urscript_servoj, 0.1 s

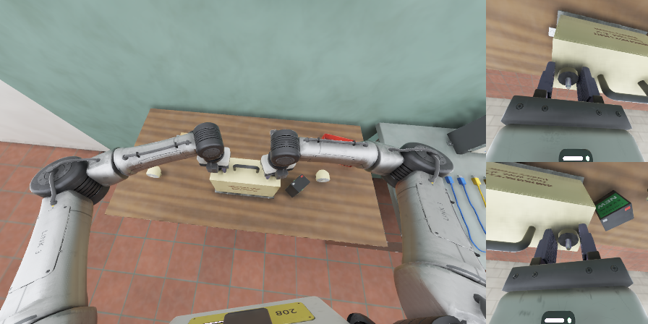R joints 67 40 -81 122 72 -94 73, 410 -137 195, 0 0 -100, 13 -99 0, 39. L joints 73 27 -86 108 74 -91 68, 454 58 194, 0 0 -100, -22 -98 0, 39. Torso joints 371. Base. Head -7 66. Camera 219 -6 737, 41 -5 -91, -11 -99 0
servoj([1.1704, 0.7018, -1.4122, 2.1316, 1.2591, -1.6447, 1.2672]) # right
rq_move(149) # right
servoj([1.2662, 0.4649, -1.4935, 1.8916, 1.2956, -1.5942, 1.1935]) # left
rq_move(149) # left
set_torso([0.371])
set_base([0.000, 0.000, 0.0000])
set_head([-0.1151, 1.1505])

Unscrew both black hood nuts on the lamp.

servoj([1.1689, 0.7060, -1.4115, 2.1341, 1.2580, -1.6429, 1.2659]) # right
servoj([1.2661, 0.4655, -1.4936, 1.8976, 1.2947, -1.5967, 1.1988]) # left
set_base([0.000, 0.000, -0.0004])
